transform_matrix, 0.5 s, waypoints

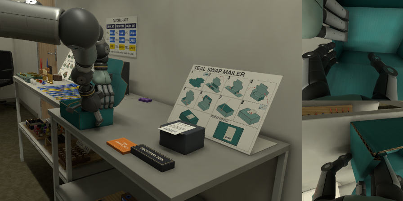R 560 -110 26, 37 25 -90, -7 97 24, 6, tips 0 -10 142, 23 15 146, 0 14 146, -23 15 145. L 610 -57 88, -3 -7 -100, 6 100 -7, 82, tips 0 49 145, 23 -51 146, 0 -50 146, -23 -50 146. Base. Camera 82 -1060 367, 61 76 -22, 78 -62 4
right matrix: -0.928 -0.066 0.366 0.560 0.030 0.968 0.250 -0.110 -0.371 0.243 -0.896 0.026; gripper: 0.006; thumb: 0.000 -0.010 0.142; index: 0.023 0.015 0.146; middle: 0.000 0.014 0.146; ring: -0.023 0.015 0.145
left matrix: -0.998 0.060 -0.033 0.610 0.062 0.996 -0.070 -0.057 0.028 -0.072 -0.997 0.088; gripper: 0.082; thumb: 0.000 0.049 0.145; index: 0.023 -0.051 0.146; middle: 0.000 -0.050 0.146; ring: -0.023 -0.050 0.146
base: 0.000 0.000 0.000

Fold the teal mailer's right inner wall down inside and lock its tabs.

right matrix: -0.887 -0.063 0.458 0.556 0.034 0.979 0.201 -0.107 -0.461 0.194 -0.866 0.039; gripper: 0.009; thumb: 0.000 -0.014 0.144; index: 0.023 0.015 0.145; middle: 0.000 0.015 0.145; ring: -0.023 0.016 0.145
left matrix: -0.998 0.042 -0.050 0.608 0.042 0.999 0.007 -0.047 0.050 0.005 -0.999 0.065; gripper: 0.066; index: 0.023 -0.042 0.147; middle: 0.000 -0.041 0.147; ring: -0.023 -0.044 0.149
